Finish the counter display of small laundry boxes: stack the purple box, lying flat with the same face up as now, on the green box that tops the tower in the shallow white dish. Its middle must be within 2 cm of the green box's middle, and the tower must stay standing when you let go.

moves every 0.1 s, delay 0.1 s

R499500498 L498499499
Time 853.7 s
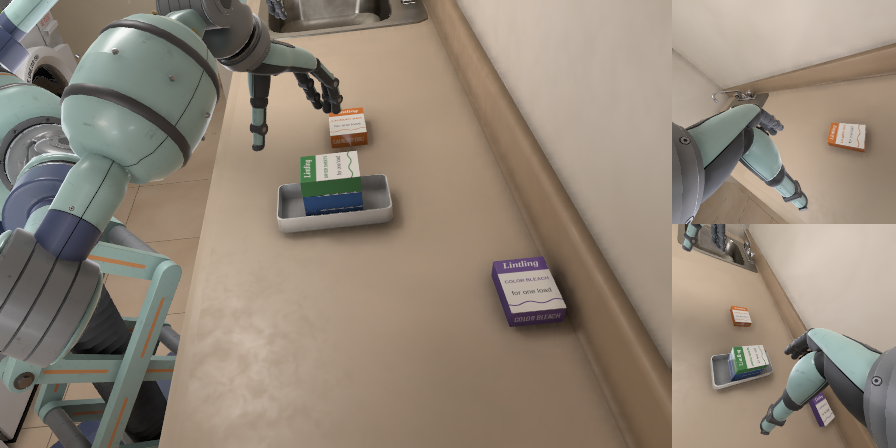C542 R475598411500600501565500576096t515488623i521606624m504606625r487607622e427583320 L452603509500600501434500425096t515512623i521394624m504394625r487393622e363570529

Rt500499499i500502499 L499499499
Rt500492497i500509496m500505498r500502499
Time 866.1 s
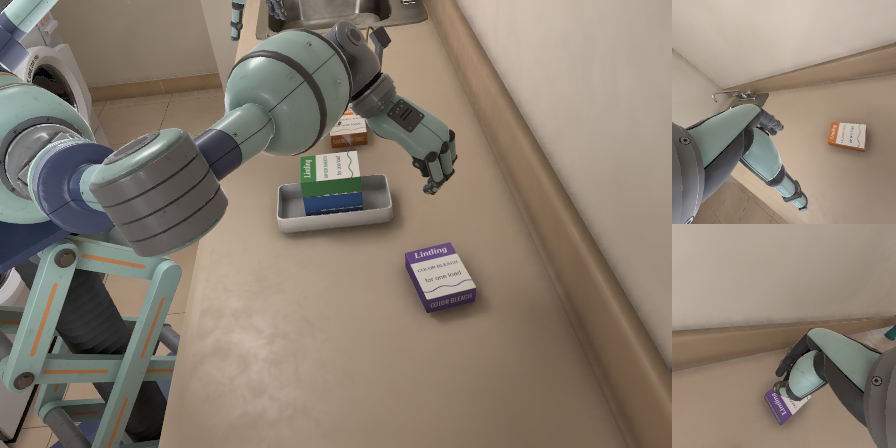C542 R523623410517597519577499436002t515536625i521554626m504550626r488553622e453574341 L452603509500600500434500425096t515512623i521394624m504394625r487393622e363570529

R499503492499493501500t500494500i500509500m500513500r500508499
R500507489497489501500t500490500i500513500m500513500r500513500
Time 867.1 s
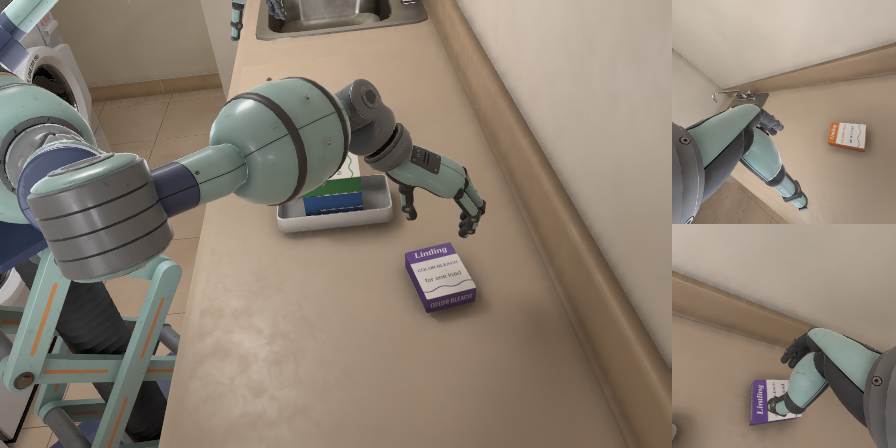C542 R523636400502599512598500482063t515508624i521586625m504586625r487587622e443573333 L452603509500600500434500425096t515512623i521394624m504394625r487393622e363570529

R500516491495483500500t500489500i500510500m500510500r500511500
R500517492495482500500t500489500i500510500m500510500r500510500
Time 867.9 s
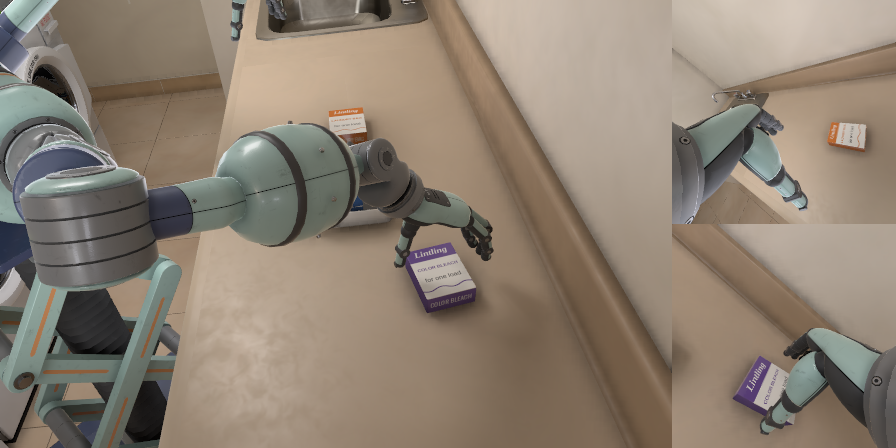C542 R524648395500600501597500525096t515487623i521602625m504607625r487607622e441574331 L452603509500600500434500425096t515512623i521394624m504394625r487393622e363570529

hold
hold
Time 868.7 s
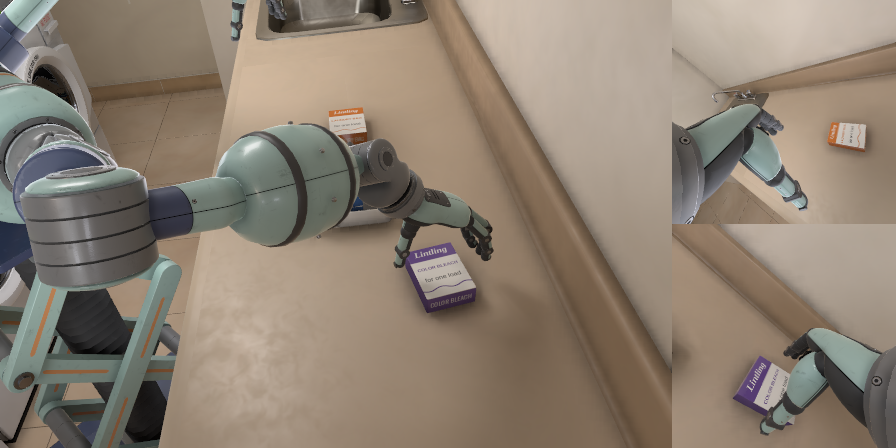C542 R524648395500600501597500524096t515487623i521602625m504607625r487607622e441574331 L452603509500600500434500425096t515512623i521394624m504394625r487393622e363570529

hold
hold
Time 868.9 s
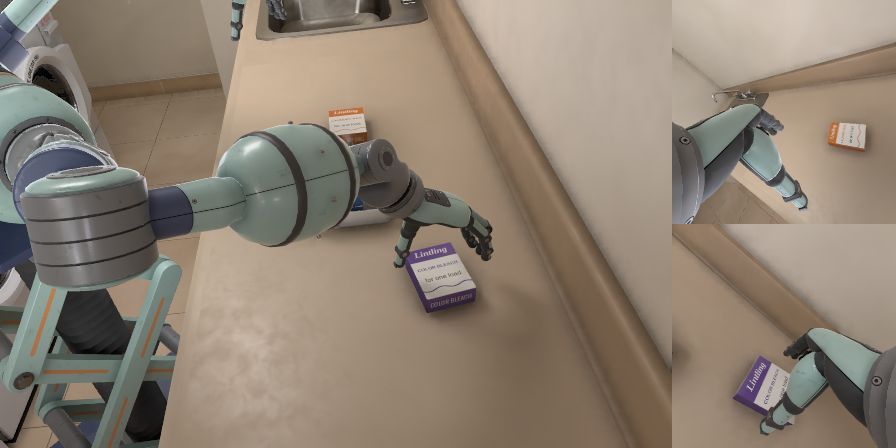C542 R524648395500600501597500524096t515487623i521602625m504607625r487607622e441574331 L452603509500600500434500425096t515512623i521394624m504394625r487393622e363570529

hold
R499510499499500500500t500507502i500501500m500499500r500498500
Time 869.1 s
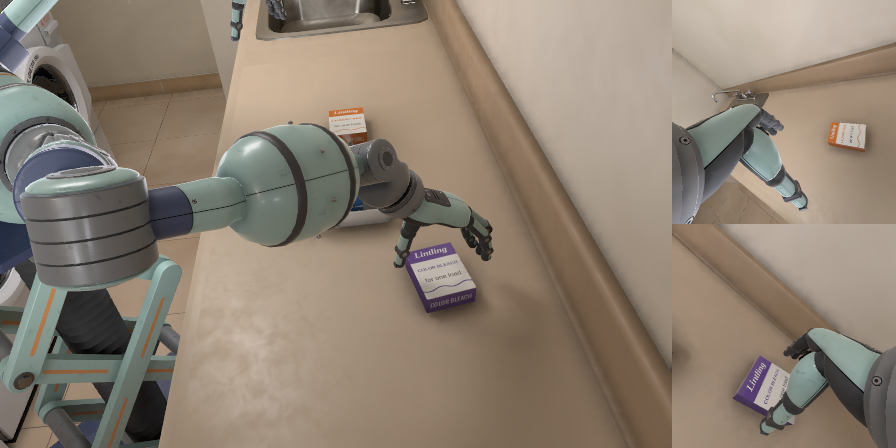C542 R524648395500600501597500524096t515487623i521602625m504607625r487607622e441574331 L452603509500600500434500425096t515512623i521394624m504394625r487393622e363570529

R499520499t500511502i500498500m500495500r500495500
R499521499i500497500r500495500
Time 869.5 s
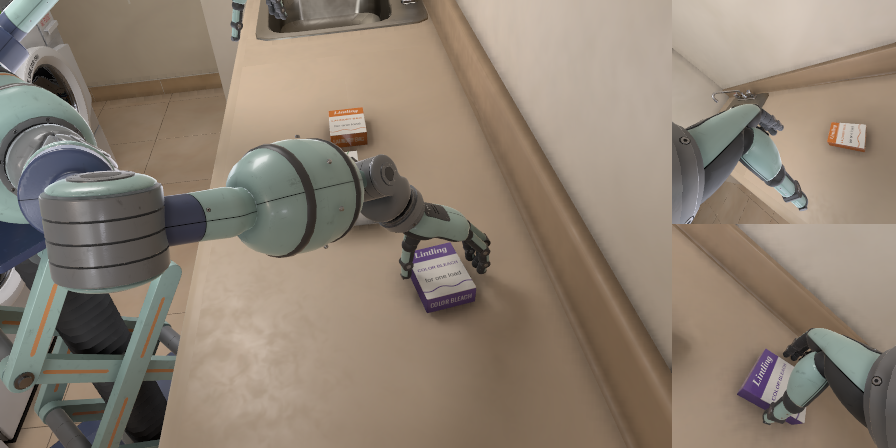C542 R524655395500600500597500524088t515498625i521599626m504602625r487602622e443576332 L452603509500600500434500425096t515512623i521394624m504394625r487393622e363570529

R498507498t500504500i500496500m500495500
R499503499t500505500i500496500m500495500r500495500
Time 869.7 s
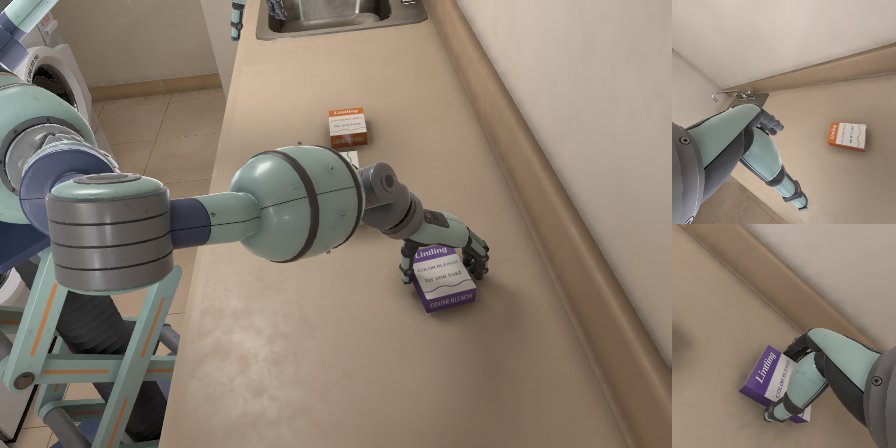C542 R523658395500600500597500524081t515501624i521595626m504598625r487598622e444577332 L452603509500600500434500425096t515512623i521394624m504394625r487393622e363570529

Rt500505500i500496500m500495500r500495500
Rt500505500i500496500m500495500r500495500
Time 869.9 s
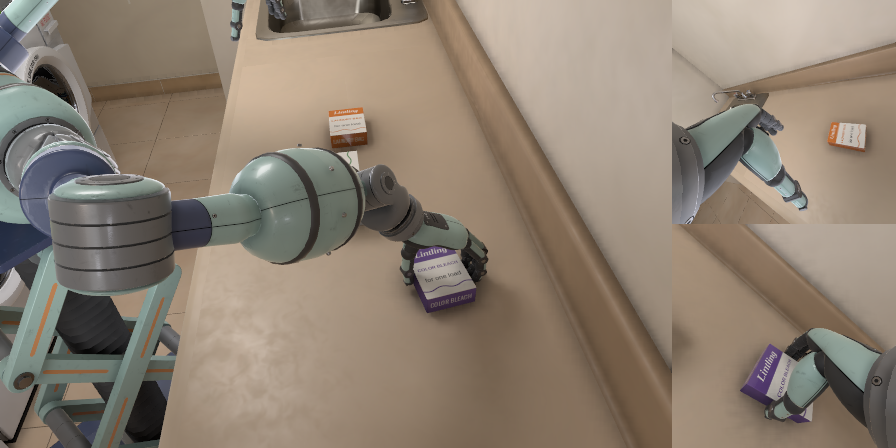C542 R523658395500600500597500524077t515503624i521594626m504596625r488596622e444577332 L452603509500600500434500425096t515512623i521394624m504394625r487393622e363570529

Rt500505500i500496500m500495500r500495500
Rt500499500i500501500m500495500r500495500
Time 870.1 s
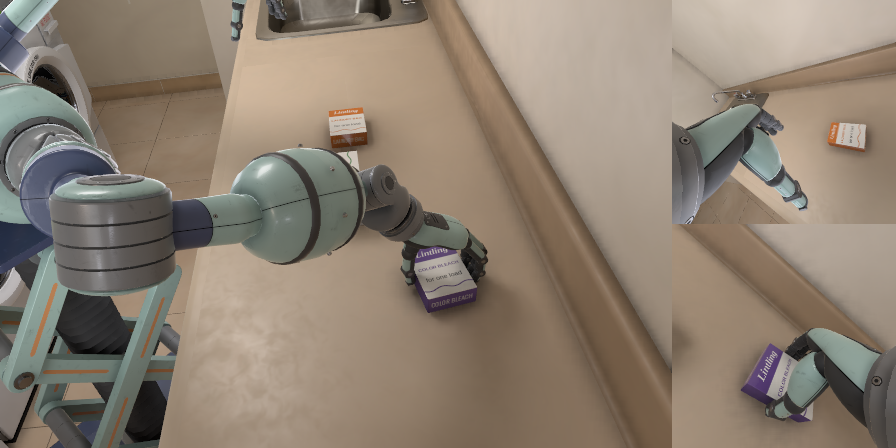C542 R523658395500600500597500524073t515505624i521592626m504592625r488592622e444577332 L452603509500600500434500425096t515512623i521394624m504394625r487393622e363570529

Rt500501500i500501500m500499500r500495500
Rt500508500i500497500r500499500
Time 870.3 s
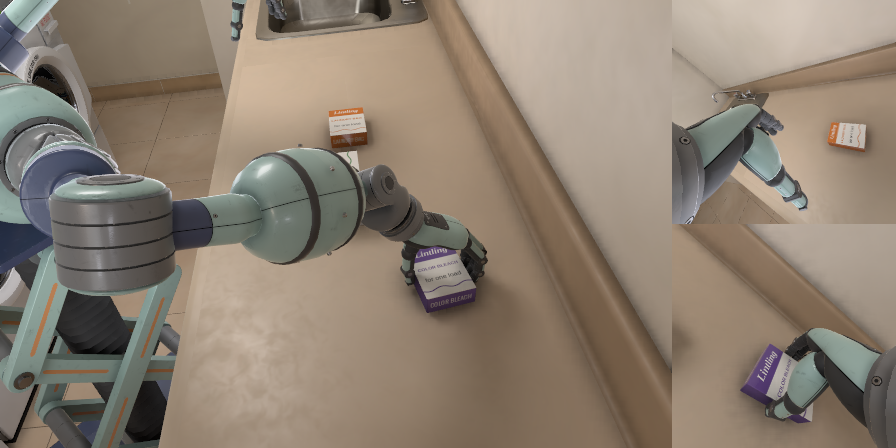C542 R523658395500600500597500524074t515503624i521592626m504591625r487591622e444577332 L452603509500600500434500425096t515512623i521394624m504394625r487393622e363570529

Rt500515500i500493500m500499500
R499498499t500517500i500492500m500496500r500498500
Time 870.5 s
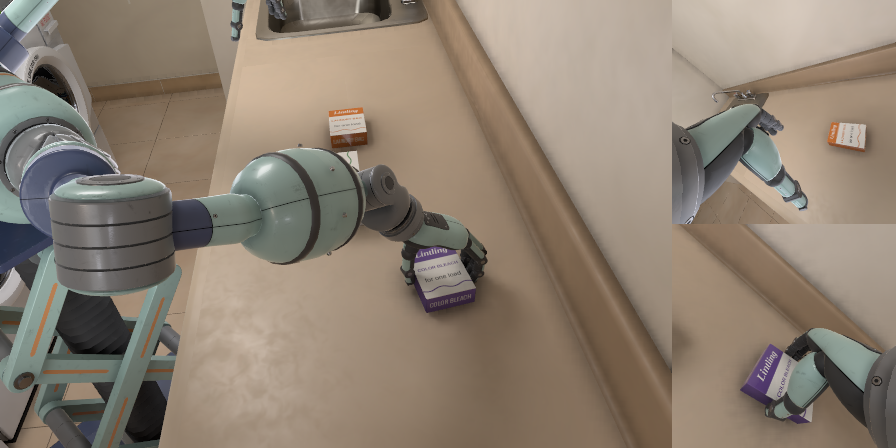C542 R523658395500600500597500524072t516505624i521591626m504592625r487591622e444577332 L452603509500600500434500425096t515512623i521394624m504394625r487393622e363570529

R499492499t500514500m500495500
R499484499t500515500i500491501m500494500r500496500
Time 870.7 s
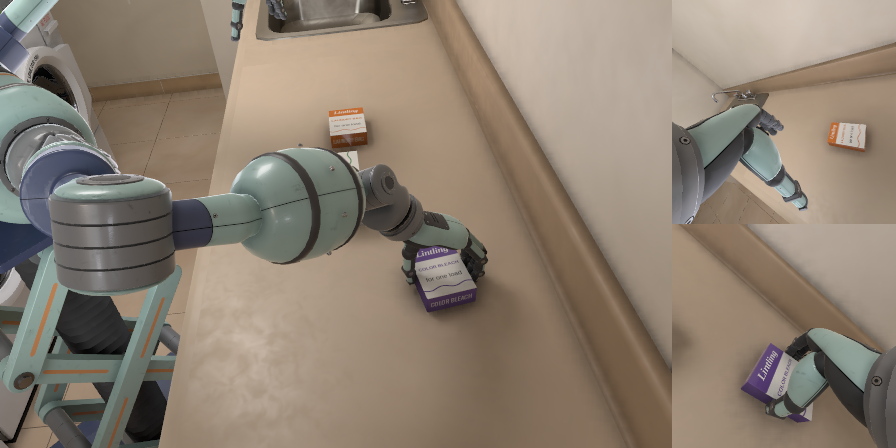C542 R524657395500600500597500524070t516506625i521591625m504591625r487591622e444577332 L452603509500600500434500425096t515512623i521394624m504394625r487393622e363570529

R498474500
R496466501500501500500t500515499
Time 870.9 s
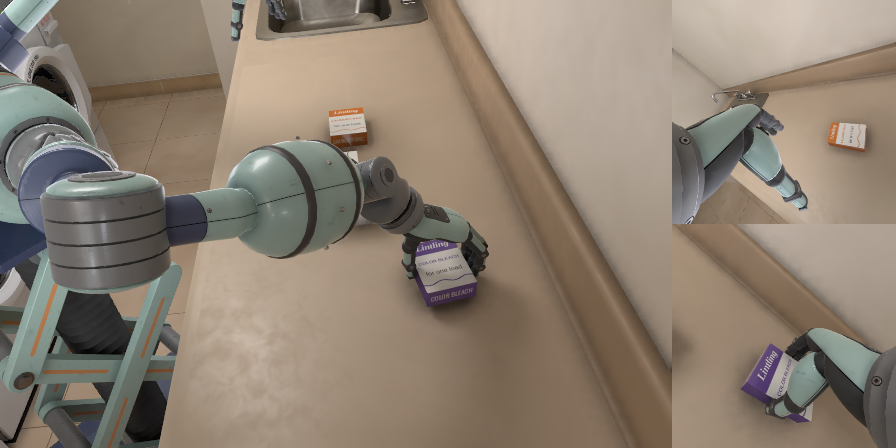C542 R523652396500600500597500524070t516506625i521590626m504591625r487591622e442575332 L452603509500600500434500425096t515512623i521394624m504394625r487393622e363570529

R492456506500503500500
R487451512500503500500
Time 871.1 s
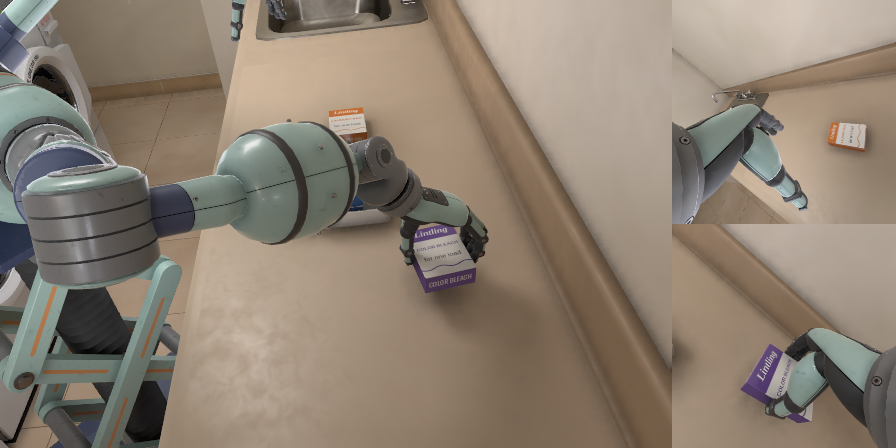C542 R523646396500600500597500523070t516506625i521590626m504591625r487591622e441574331 L452603509500600500434500425096t515512623i521394624m504394625r487393622e363570529

R480454519500503500500
R473462526500504500500
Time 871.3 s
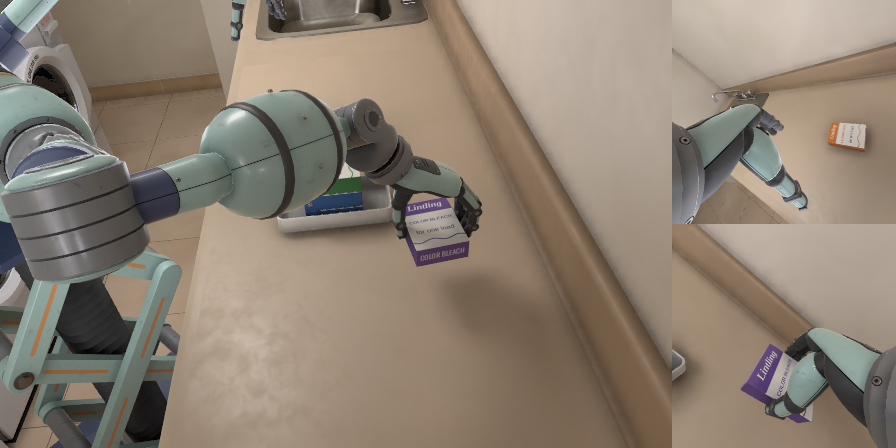C542 R520635400500600500598500521070t516506624i521590626m504591625r487591622e439572331 L452603509500600500434500425096t515512623i521394624m504394625r487393622e363570529

R468472532500504500500
R465480536500503500500e522495520
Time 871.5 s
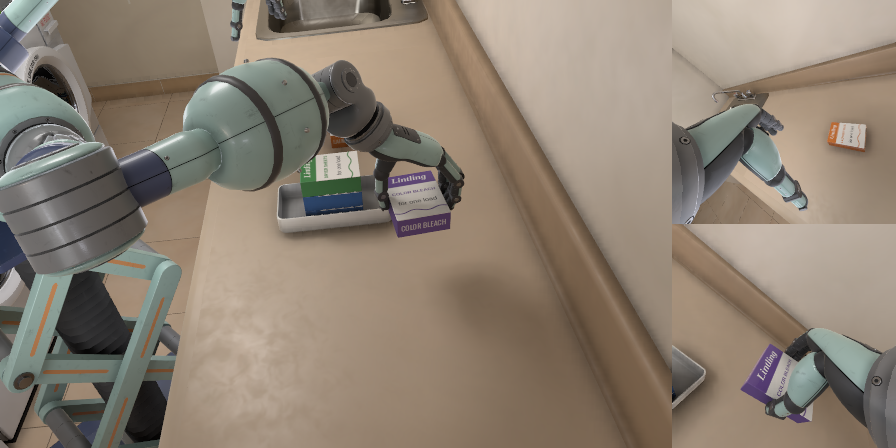C542 R513627406500600499599500517070t516506624i521590626m504591625r487591622e438570332 L452603509500600500434500425096t515512623i521394624m504394625r487393622e363570529

R463488538500503500500e526494525
R463493539501503500500e529494529
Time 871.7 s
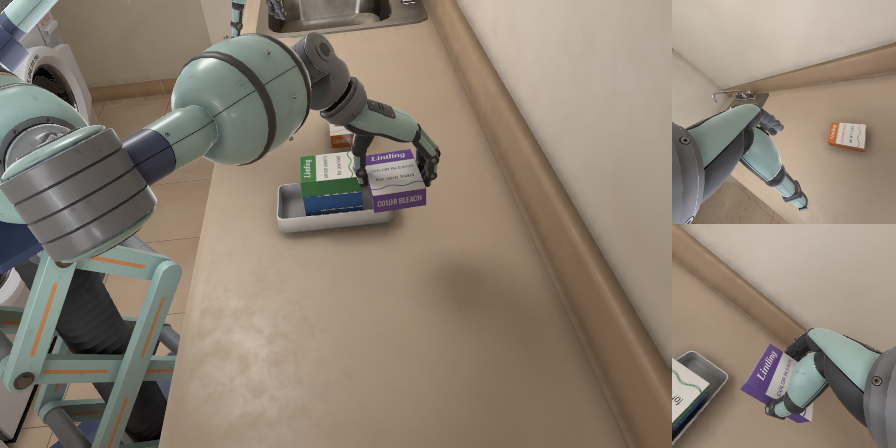C542 R504624417500600499599500514070t516506624i521590626m504591625r487591622e441567336 L452603509500600500434500425096t515512623i521394624m504394625r487393622e363570529

R462498539501503500500e529489535
R463502538501503500500e526481542
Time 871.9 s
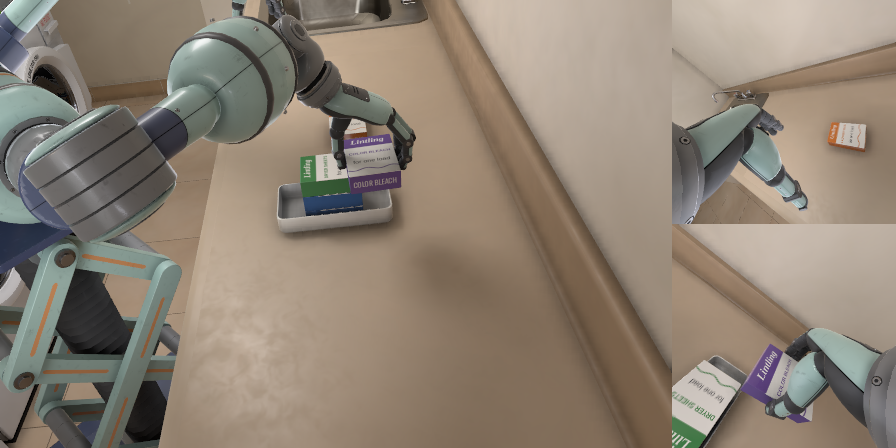C542 R498623424500600499599500512070t516506624i521590626m504591625r487591622e444566338 L452603509500600500434500425096t515512623i521394624m504394625r487393622e363570529

R466504534501503500500
R470506529500503501500
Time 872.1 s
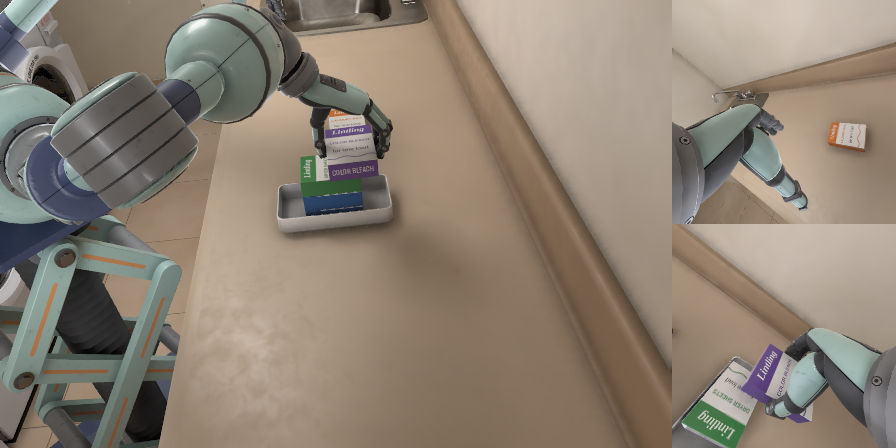C542 R489624434501600499600499509070t516506624i521590626m504591625r487591622e449560348 L452603509500600500434500425096t515512623i521394624m504394625r487393622e363570529

R477509522
R484509515501501500500
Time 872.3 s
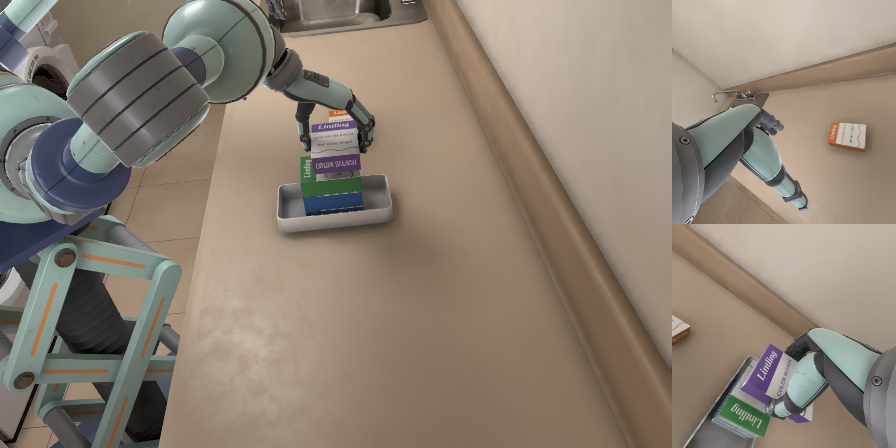C542 R484626440500600499600500507070t516506624i521590626m504591625r487591622e451556356 L452603509500600500434500425096t515512623i521394624m504394625r487393622e363570529

R492505506
hold
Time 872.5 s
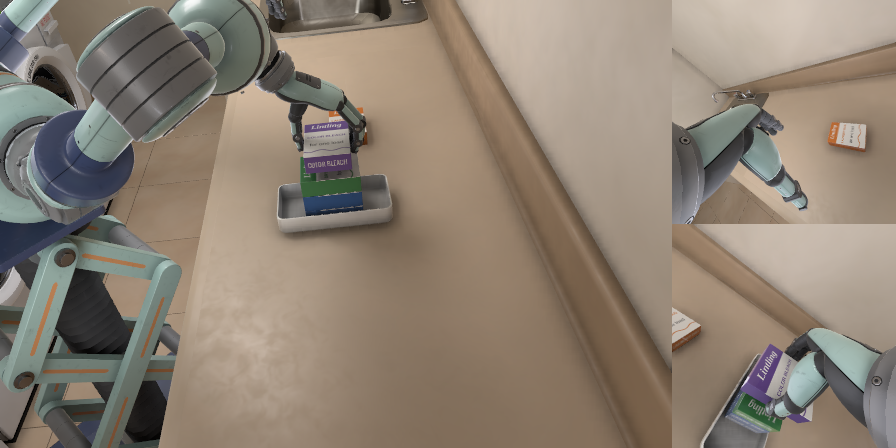C542 R482628442500600499600500506070t516506624i521590626m504591625r487591622e452554359 L452603509500600500434500425096t515512623i521394624m504394625r487393622e363570529

hold
hold
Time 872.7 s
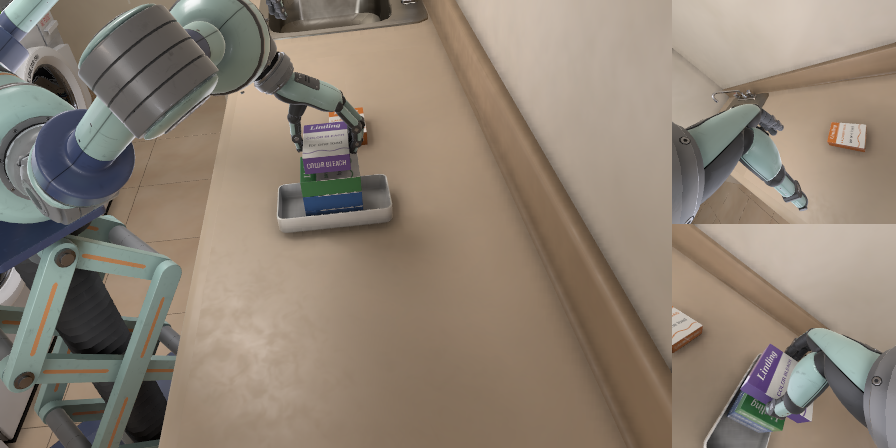C542 R482628442500600500600500506070t516506624i521590626m504591625r487591622e452554359 L452603509500600500434500425096t515512623i521394624m504394625r487393622e363570529

hold
hold
R500498498
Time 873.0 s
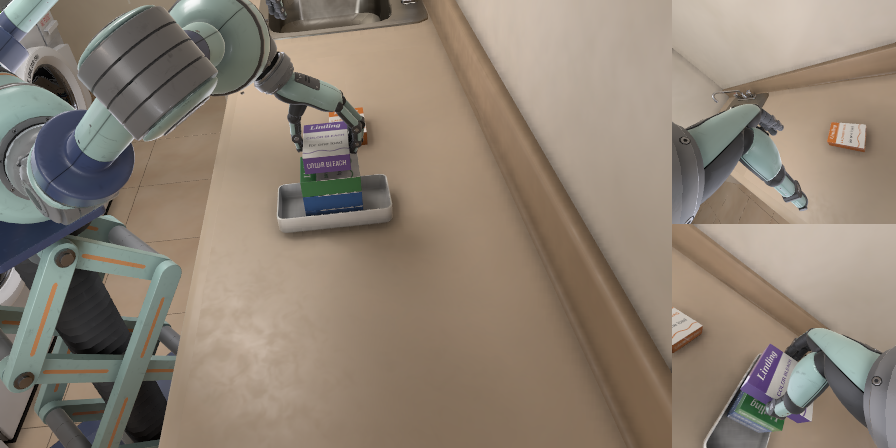C542 R482628442500600500600500506070t516506624i521590626m504591625r487591622e452554358 L452603509500600500434500425096t515512623i521394624m504394625r487393622e363570529

Rt499515499r501496500
hold
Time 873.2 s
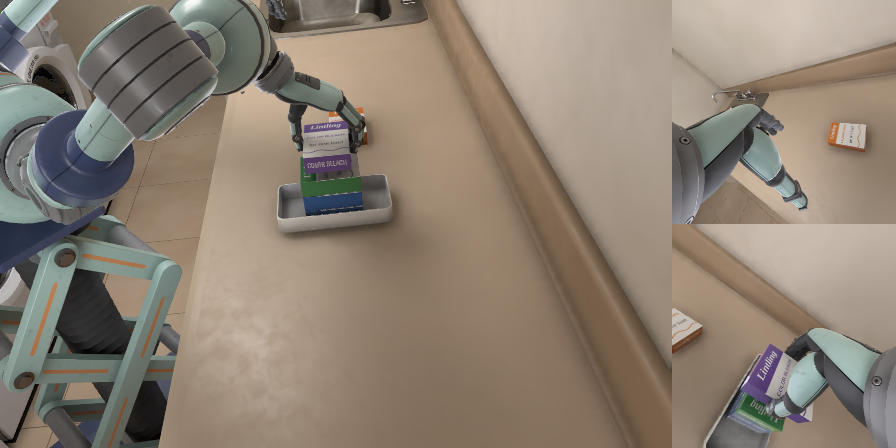C542 R482628442500600500600500506070t516506624i521590626m504591625r487590622e452554358 L452603509500600500434500425096t515512623i521394624m504394625r487393622e363570529

hold
R500505497500499500500
R500511497
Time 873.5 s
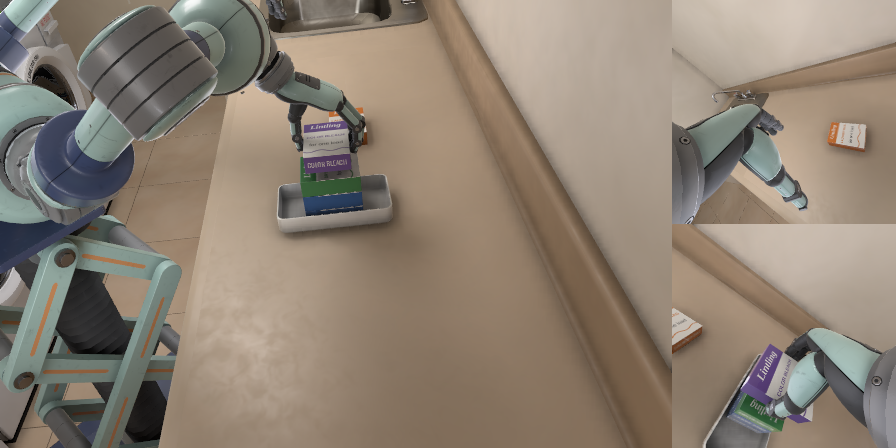C542 R482628442500600500600500506070t516506624i521590626m504590625r488590621e452554358 L452603509500600500434500425096t515512623i521394624m504394625r487393622e363570529

R499511497500499500500
R499507497
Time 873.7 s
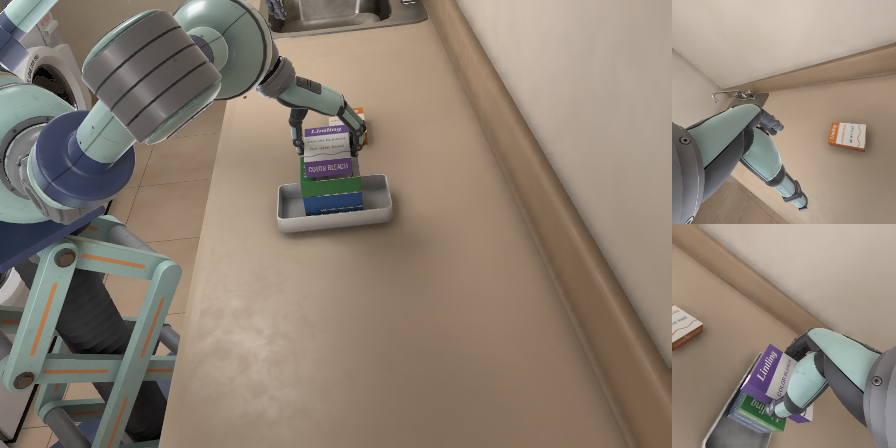C542 R482630442500600500600500507070t516506624i521590626m504590625r488590621e453555358 L452603509500600500434500425096t515512623i521394624m504394625r487393622e363570529

R499505497
R499503498
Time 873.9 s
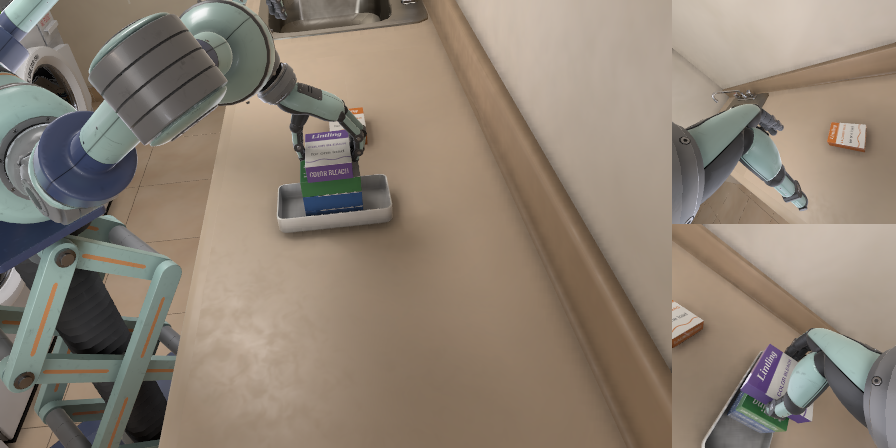C542 R483632442500600500600500508070t516506624i521590626m504590625r488590621e453556358 L452603509500600500434500425096t515512623i521394624m504394625r487393622e363570529

R499501498
hold
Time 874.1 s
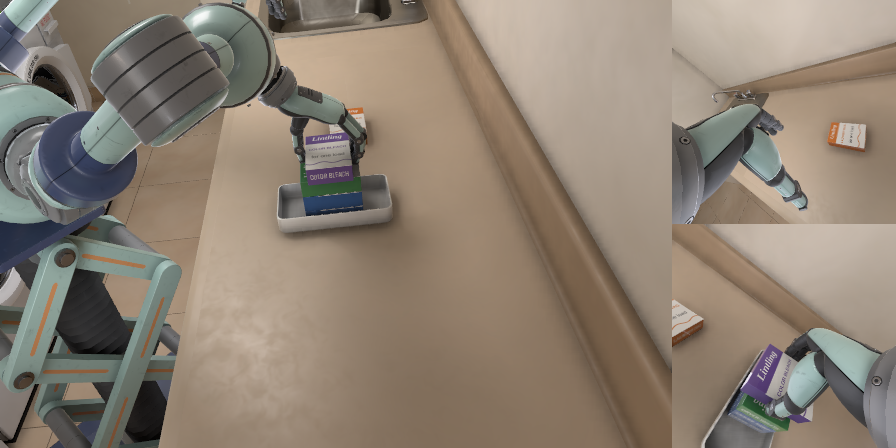C542 R483633442500600500600500508070t515506624i521590626m504590625r488590621e454556359 L452603509500600500434500425096t515512623i521394624m504394625r487393622e363570529

hold
Rt500508500i500496500m500498500r500498500
Rt499500500i500499500m500499500r500500501
Rt500499500i500501500m500501500r500501500
hold
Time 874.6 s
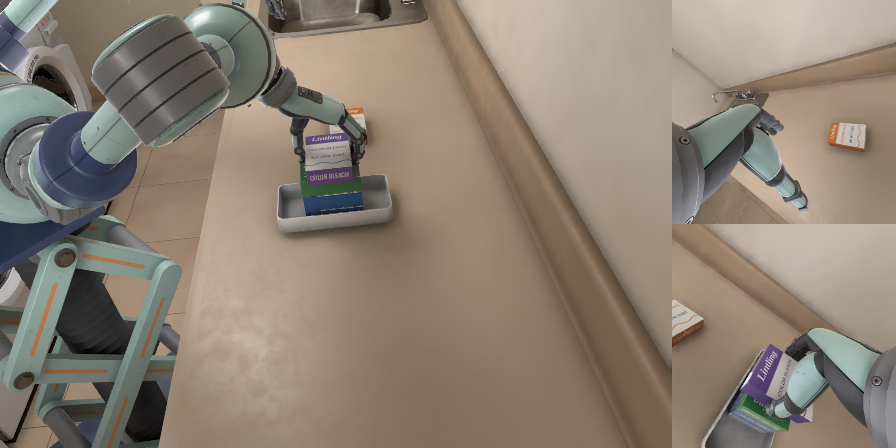C542 R483633442500600500600500508073t515503624i521591626m504591625r488591622e454556359 L452603509500600500434500425096t515512623i521394624m504394625r487393622e363570529

Rt501500500i500501500m500501500r500501500
Rt500499500i500501500m500502500r500502500
Rt500495500i500505500m500505500r500505500
Rt500490500i500508500m500508500r500508500
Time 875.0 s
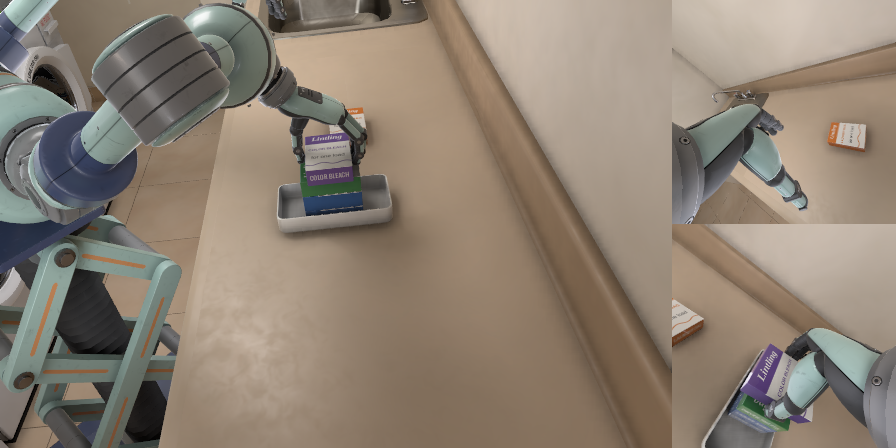C542 R482634442500600500600500508075t516503624i521593626m504593625r488593622e454556359 L452603509500600500434500425096t515512623i521394624m504394625r487393622e363570529

Rt500489500i500511499m500510500r500509500
Rt500490499i500511497m500510500r500508500
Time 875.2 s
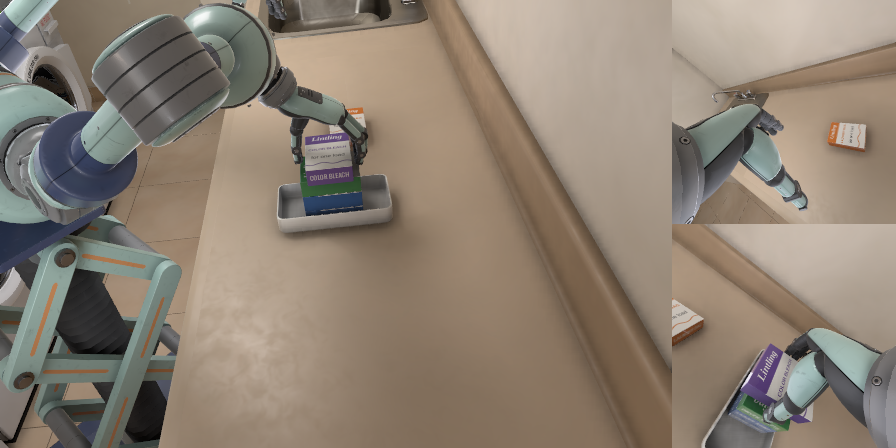C542 R482634442500600500600500508089t516495624i521599626m504599625r487599622e454556359 L452603509500600500434500425096t515512623i521394624m504394625r487393622e363570529

Rt500494498m500507499r500507499
Rt500497499m500503500
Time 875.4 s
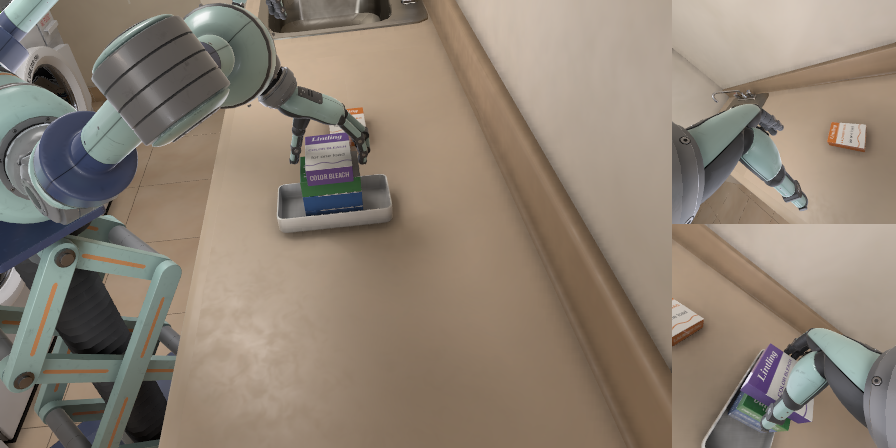C542 R482634442500600500600500508096t515489623i521606624m504605625r487604622e454556359 L452603509500600500434500425096t515512623i521394624m504394625r487393622e363570529

Ri499500500
Ri500498501r500501500
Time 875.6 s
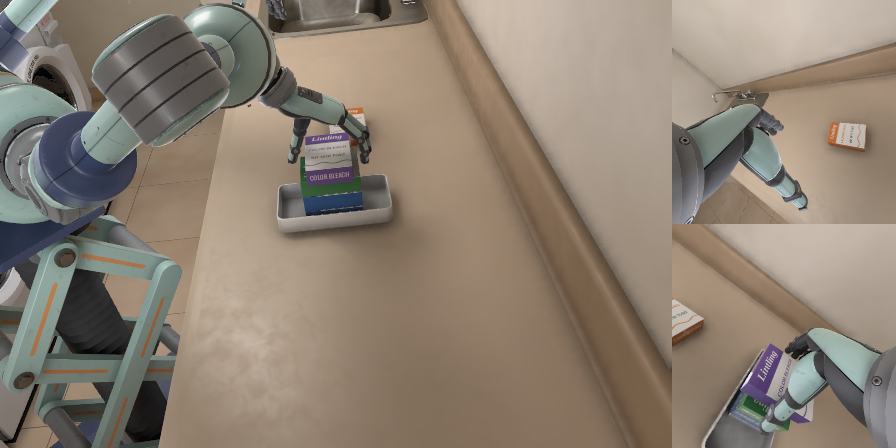C542 R482634442500600500600500508096t515488623i521608623m504607625r487607621e454556359 L452603509500600500434500425096t515512623i521394624m504394625r487393622e363570529

R499493498
R499483498
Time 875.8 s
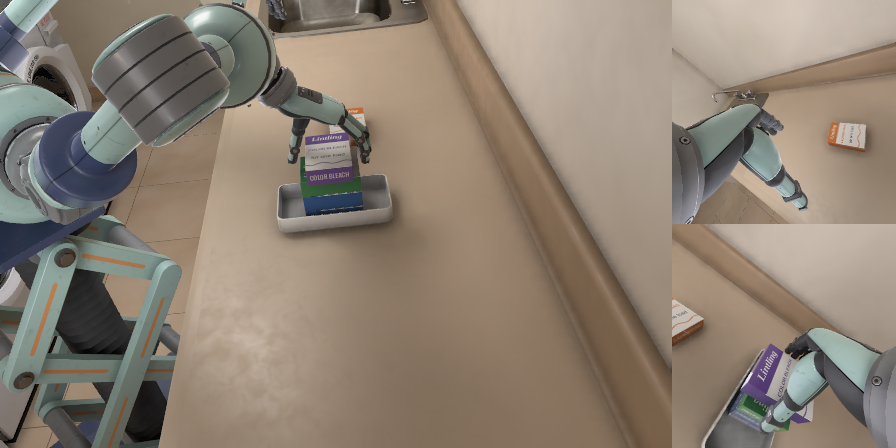C542 R482633442500600500600500508096t515488623i521607624m504607625r487607621e453556358 L452603509500600500434500425096t515512623i521394624m504394625r487393622e363570529

R497471497
R495460495
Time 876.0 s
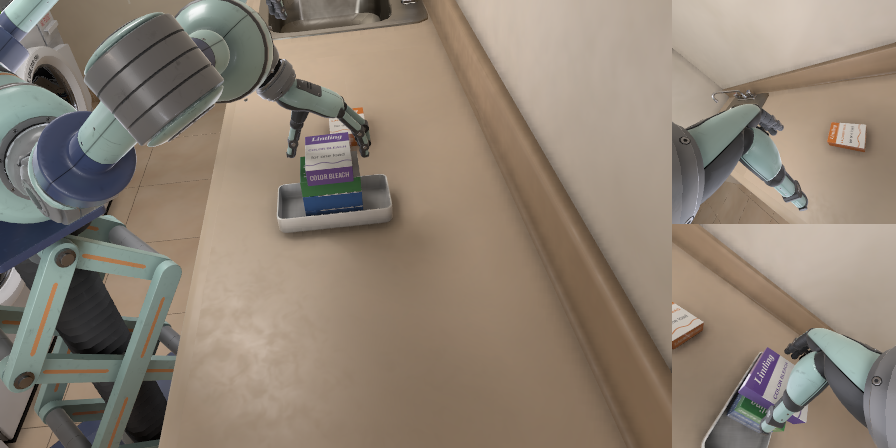C542 R482627442500600500600500508096t515487623i521606624m504607625r487607621e451555357 L452603509500600500434500425096t515512623i521394624m504394625r487393622e363570529

R489456491
R480459487
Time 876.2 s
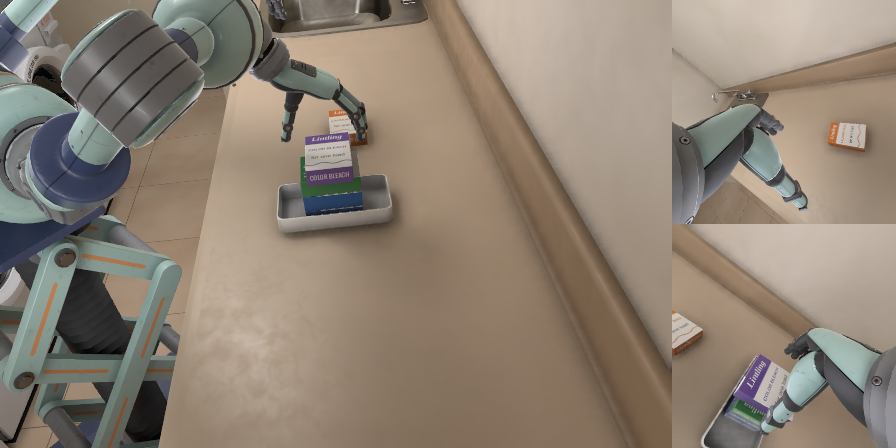C542 R481620441500600500600500508096t515487623i521606624m504607625r487607621e449554355 L452603509500600500434500425096t515512623i521394624m504394625r487393622e363570529

R475470485
R476482485
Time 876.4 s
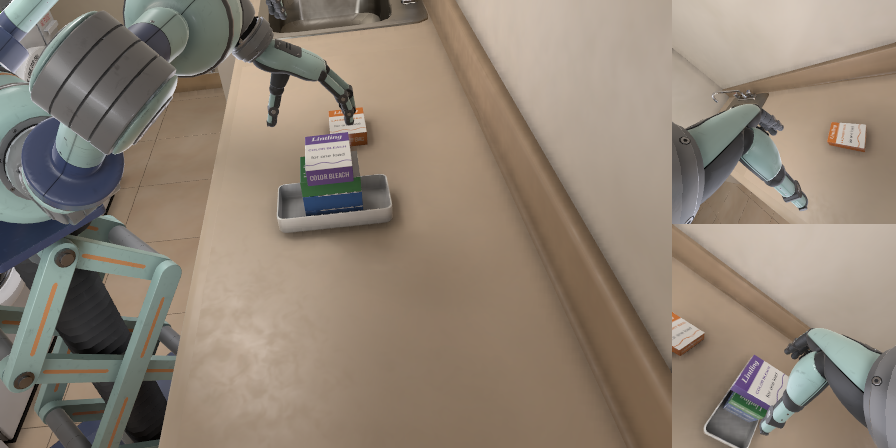C542 R476612438500600500600500508096t515487623i521606624m504607625r487607621e445553352 L452603509500600500434500425096t515512623i521394624m504394625r487393622e363570529

R483491489
R492497494
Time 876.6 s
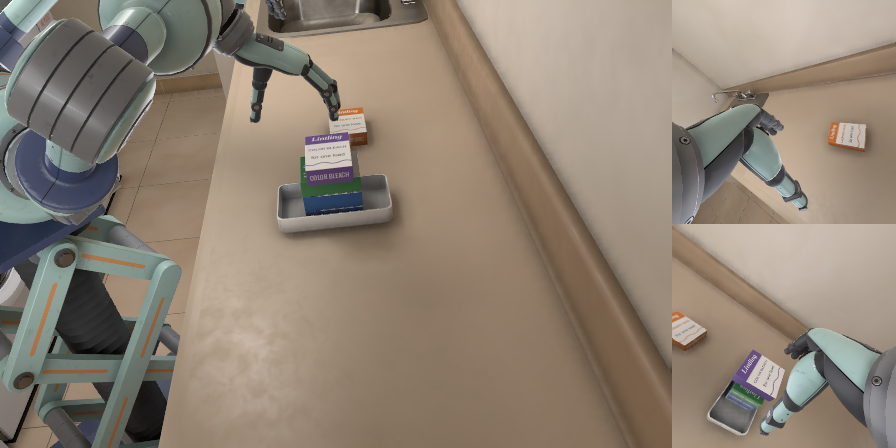C542 R471609435501600500600499508096t515487623i521606624m504607625r487607621e440553347 L452603509500600500434500425096t515512623i521394624m504394625r487393622e363570529

R498499498
hold
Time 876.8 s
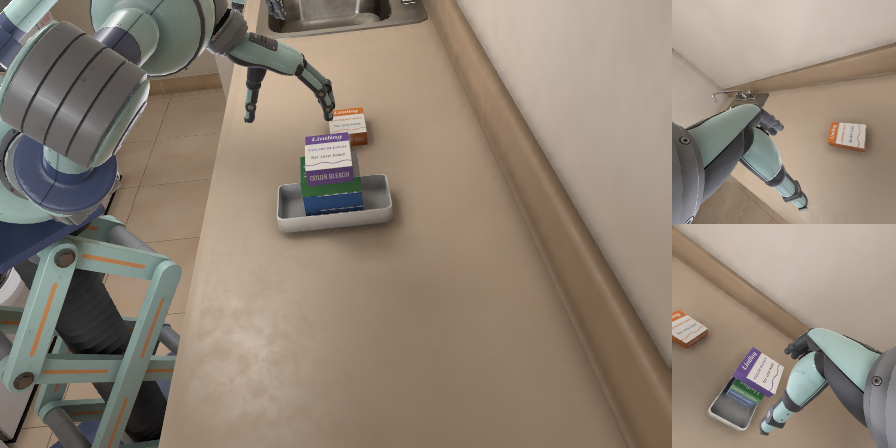C542 R470608435500600500600500508096t515487623i521606624m504607625r487607621e440553347 L452603509500600500434500425096t515512623i521394624m504394625r487393622e363570529

hold
hold
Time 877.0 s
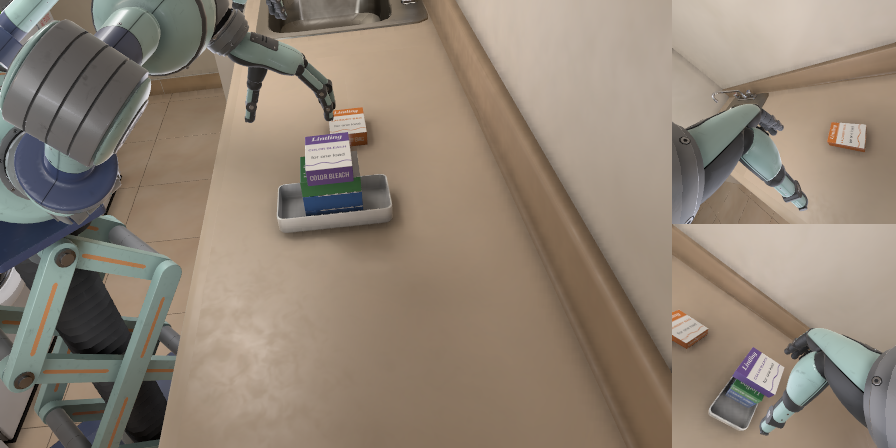C542 R470609435500600500600500508096t515487623i521606624m504607625r487607621e440553347 L452603509500600500434500425096t515512623i521394624m504394625r487393622e363570529

hold
hold
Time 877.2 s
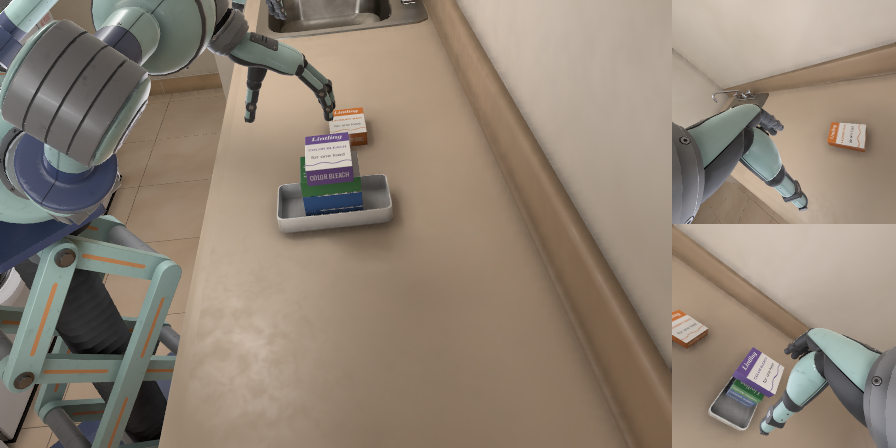C542 R470609435500600500600500508096t515487623i521606624m504607625r487607621e440552347 L452603509500600500434500425096t515512623i521394624m504394625r487393622e363570529

hold
hold
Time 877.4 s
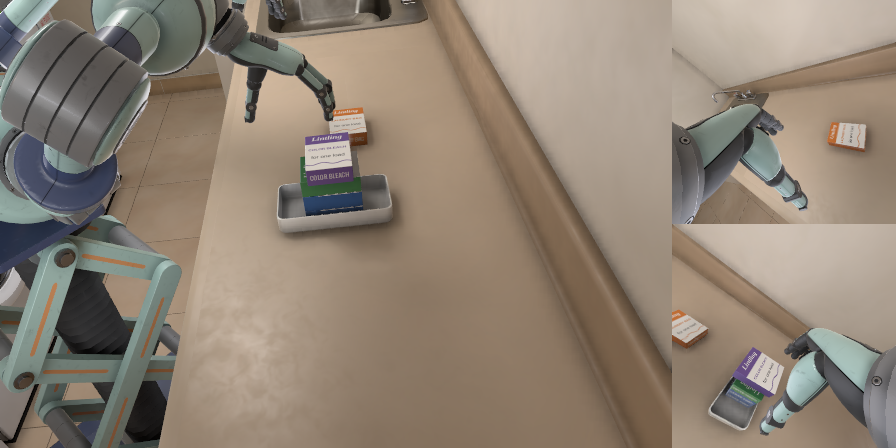C542 R470609435500600500600500508096t515487623i521606624m504607625r487607621e440552347 L452603509500600500434500425096t515512623i521394624m504394625r487393622e363570529

hold
hold
